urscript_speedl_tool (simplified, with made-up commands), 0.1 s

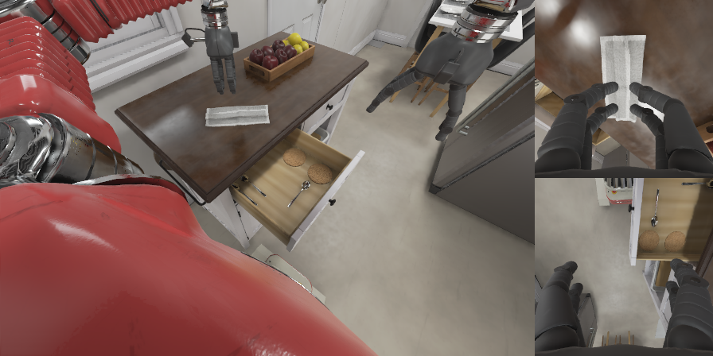R 312 260 330, 0 100 0, -79 0 62, 126, tips 18 -74 147, 18 74 147, -18 74 147, -18 -74 147. L -124 314 536, 0 100 -8, -8 8 99, 14, tips 19 15 146, 18 -16 147, -18 -16 147, -18 18 146. Camera 1321, 0 84 54, 100 0 0

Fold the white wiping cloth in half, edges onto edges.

right: speedl(in_tool([0.000, 0.000, 0.000, 0.00, 0.00, 0.00]), a=5)
right: rq_move(0)
right: set_thumb([0.000, 0.000, 0.000])
right: set_index([0.000, 0.000, 0.000])
right: set_middle([0.000, 0.000, 0.000])
right: set_ring([0.000, 0.000, 0.000])
left: speedl(in_tool([-0.025, 0.036, 0.111, 0.13, 0.03, 0.00]), a=5)
left: rq_move(246)
left: set_thumb([0.000, -0.016, 0.000])
left: set_index([0.000, 0.015, 0.000])
left: set_middle([0.000, 0.015, 0.000])
left: set_ring([0.000, -0.011, 0.000])
